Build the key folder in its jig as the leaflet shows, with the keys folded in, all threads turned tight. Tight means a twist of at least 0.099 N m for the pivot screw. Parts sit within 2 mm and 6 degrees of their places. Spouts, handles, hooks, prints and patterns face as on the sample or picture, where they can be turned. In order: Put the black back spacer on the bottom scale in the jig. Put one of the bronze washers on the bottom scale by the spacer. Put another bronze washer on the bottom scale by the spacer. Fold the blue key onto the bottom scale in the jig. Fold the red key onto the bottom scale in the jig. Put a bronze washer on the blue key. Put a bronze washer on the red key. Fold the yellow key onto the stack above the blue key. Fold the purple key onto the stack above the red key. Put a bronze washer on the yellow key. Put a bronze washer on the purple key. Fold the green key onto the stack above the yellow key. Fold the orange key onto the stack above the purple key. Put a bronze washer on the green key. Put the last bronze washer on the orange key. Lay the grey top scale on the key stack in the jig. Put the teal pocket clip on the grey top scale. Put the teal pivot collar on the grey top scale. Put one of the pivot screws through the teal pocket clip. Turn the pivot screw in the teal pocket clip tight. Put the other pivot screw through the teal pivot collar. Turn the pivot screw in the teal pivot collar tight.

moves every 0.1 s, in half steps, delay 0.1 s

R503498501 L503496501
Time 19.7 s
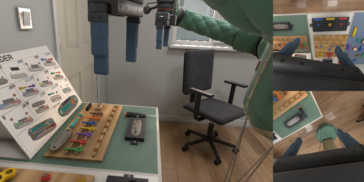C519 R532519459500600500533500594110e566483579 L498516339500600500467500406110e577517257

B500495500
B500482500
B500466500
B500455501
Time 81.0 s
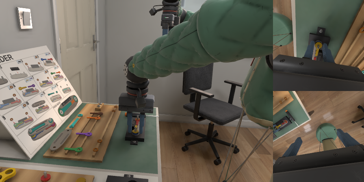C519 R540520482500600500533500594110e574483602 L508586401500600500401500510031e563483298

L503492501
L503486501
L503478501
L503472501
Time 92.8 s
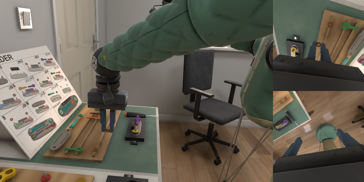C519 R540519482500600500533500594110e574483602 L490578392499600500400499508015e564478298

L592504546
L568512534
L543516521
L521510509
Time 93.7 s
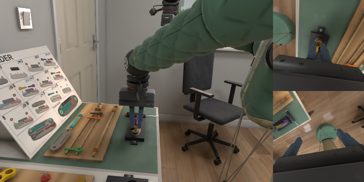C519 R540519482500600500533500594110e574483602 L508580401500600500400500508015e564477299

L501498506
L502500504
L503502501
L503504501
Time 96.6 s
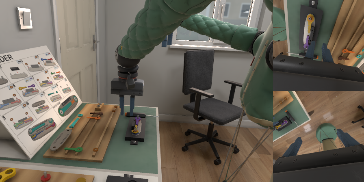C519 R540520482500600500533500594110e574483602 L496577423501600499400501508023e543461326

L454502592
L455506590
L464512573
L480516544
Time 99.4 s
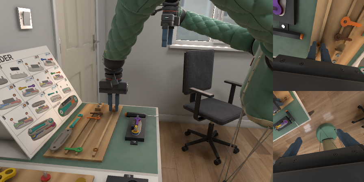C519 R540520482500600500533500594110e574482601 L484585444500600500400500507015e529460347

L540450472
L564458455
L583476443
L589494437e543516427
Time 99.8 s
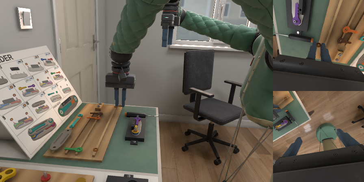C519 R540519482500600500533500594110e574482601 L496577435500600500400500507015e538457334

L584504440e539524432
L561512457e524524456
L539516475
L518512491
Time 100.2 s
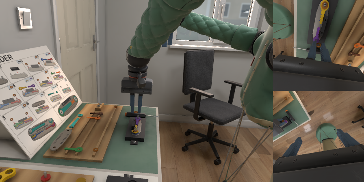C519 R540520482500600500533500594110e574483602 L509580426500600500400500507015e546461323

hold
L503496501
hold
hold
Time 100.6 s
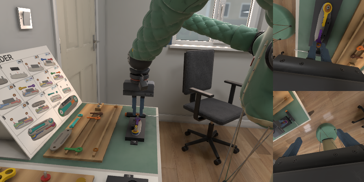C519 R540520482500600500533500594110e574483602 L509580425500600500400500507015e546462322

hold
hold
L504498503
L504500503
L504502503
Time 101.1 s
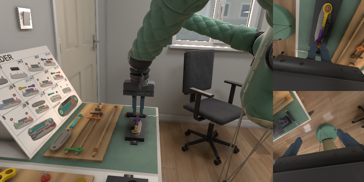C519 R540520482500600500533500594110e574483602 L510581425500600500400500507015e546462322

L503504501
L503506501
L503508501
L503508501
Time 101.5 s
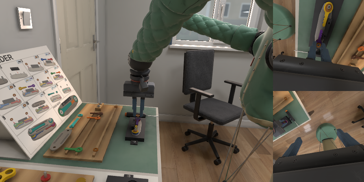C519 R540520482500600500533500594110e574483602 L510582426500600500400500507015e545462323

L503508501
L503506501
L503504501
hold
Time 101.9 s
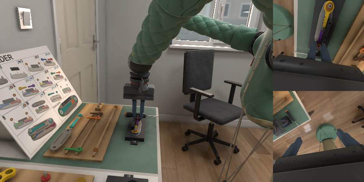C519 R540520482500600500533500594110e574483602 L510584425500600500400500507015e544463323

hold
L503498501501500502510
L503498501501500502508
hold
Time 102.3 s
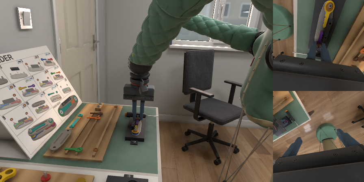C519 R540519482500600500533500594110e574483602 L510585426500600501400500507015e544463323

hold
L501496502
L501490502
L503484501
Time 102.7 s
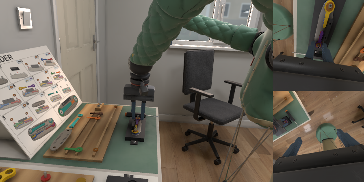C519 R540520482500600500533500594110e574483602 L510585426500600501400500507023e544463323

L503478501
L502474499
L497476495497494499500
L490480485497486499500
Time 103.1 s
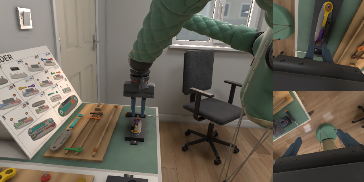C519 R540519482500600500533500594110e574483602 L509581425500600501400500506023e546461322

L472484465500468500500
L454486443501448502506
L441488427500434500500
L437490423500428500500
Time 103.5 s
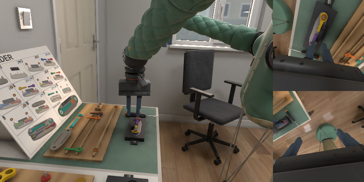C519 R540520482500600500533500594110e574483601 L502578416500600500402500478029e552464315

L433494420500426500500
L436496421498426501500
L436496421498426501500e509518482
L436498421498426501500
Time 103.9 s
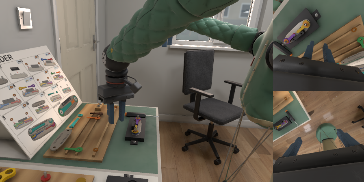C519 R540520482500600500533500594110e574483602 L488577399500600500428500431029e558467308

L435502419500426500500
L437504423500430500500
L443506431498436501500
L454506443498446501500
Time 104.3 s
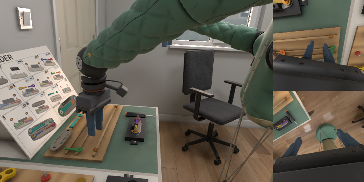C519 R540520482500600500533500594110e574483602 L473579383500600501472501404029e559470305

L472510465498466501500
L490510485498484501500
L498504496
hold
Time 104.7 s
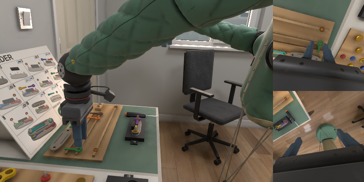C519 R540520482500600500533500594110e574483602 L468581376500600500494500400029e558470306

hold
hold
L501498497
L499500494
L497502495501502502500
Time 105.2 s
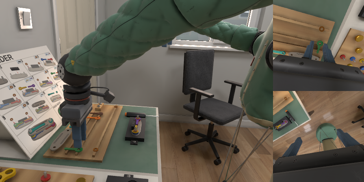C519 R540519482500600500533500594110e574483602 L468582376500600500494500400029e558471306

L497502495
L500508496
L504512498
L503512501
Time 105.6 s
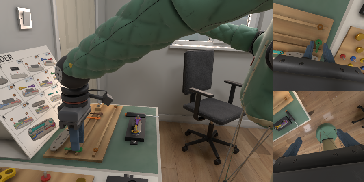C519 R540519482500600500533500594110e574483602 L467584374499600500493500400029e558472305

L503508501
L503504501
L503500501500500500471
L503498501
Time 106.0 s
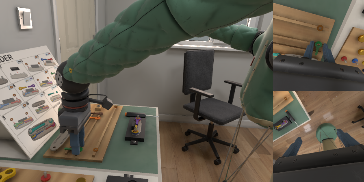C519 R540520482500600500533500594110e574483602 L467586375500600500493500400029e557472306

hold
hold
L503494501
L503488501
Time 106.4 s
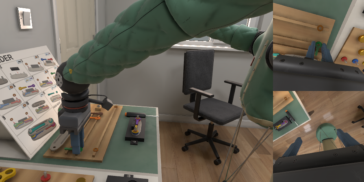C519 R540519482500600500533500594110e574483602 L467586375500600500493500400021e557472306

L505478502500502500500
L515466508500514500500
L530460518500530500500
L556462534500556500500
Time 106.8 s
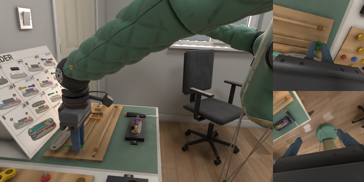C519 R540520482500600500533500594110e574483602 L468582376500600500486500401021e560472304

L578470549500582500500
L589480557498596501500
L593490560497600499500
L595496560499600498500
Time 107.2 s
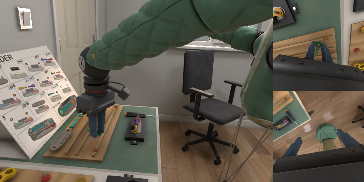C519 R540519482500600500533500594110e574483602 L484577386499600500433499426021e565474300

L593502560501600497500
L589504557502596499500
L581506550500584500500
L556510534500556500500
